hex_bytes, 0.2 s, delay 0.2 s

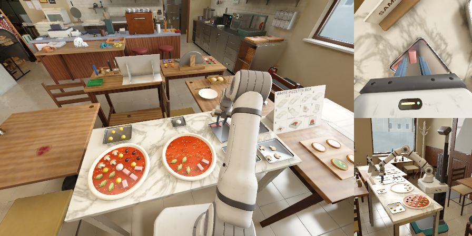R 298 640 658, 1 100 0, 95 -1 -32, 33. Base. Camera 1535, 0 67 74, 100 0 0

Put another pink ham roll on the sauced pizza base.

7FF7F884E800800800B3D800800800
